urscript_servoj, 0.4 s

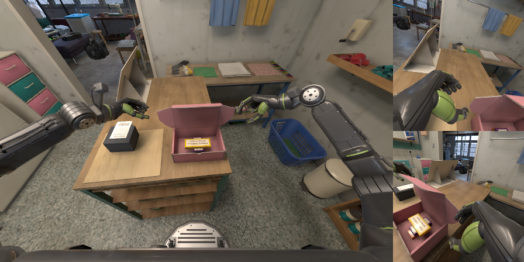R joints 47 51 -31 93 96 -65 4, 525 -205 187, -13 55 -82, 88 45 16, 40, tips 15 19 124, 24 74 125, 6 74 125, -10 41 66, -21 39 60. L joints 55 70 -57 114 60 -38 87, 537 219 199, 25 -73 -63, -95 -32 0, 47, tips 15 -16 124, 21 -78 126, 4 -78 125, -12 -78 122, -27 -80 109. Torso joints 445. Base. Head 0 48. Camera 103 0 562, 67 0 -75, 0 -100 0
servoj([0.8144, 0.8979, -0.5429, 1.6238, 1.6798, -1.1425, 0.0741]) # right
rq_move(148) # right
set_thumb([0.015, 0.019, 0.124]) # right
set_index([0.024, 0.074, 0.125]) # right
set_middle([0.006, 0.074, 0.125]) # right
set_ring([-0.010, 0.041, 0.066]) # right
set_little([-0.021, 0.039, 0.060]) # right
servoj([0.9638, 1.2196, -0.9878, 1.9956, 1.0513, -0.6579, 1.5107]) # left
rq_move(131) # left
set_thumb([0.015, -0.016, 0.124]) # left
set_index([0.021, -0.078, 0.126]) # left
set_middle([0.004, -0.078, 0.125]) # left
set_ring([-0.012, -0.078, 0.122]) # left
set_little([-0.027, -0.080, 0.109]) # left
set_torso([0.445])
set_base([0.000, 0.000, 0.0000])
set_head([0.0000, 0.8385])

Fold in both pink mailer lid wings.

servoj([0.7506, 0.9408, -0.5315, 1.7175, 1.4828, -0.9417, 0.5880]) # right
set_little([-0.021, 0.039, 0.059]) # right
servoj([0.9632, 1.2195, -0.9866, 1.9993, 1.0413, -0.6614, 1.5165]) # left
set_ring([-0.012, -0.079, 0.121]) # left
set_little([-0.028, -0.081, 0.109]) # left
set_base([0.000, 0.000, 0.0001])
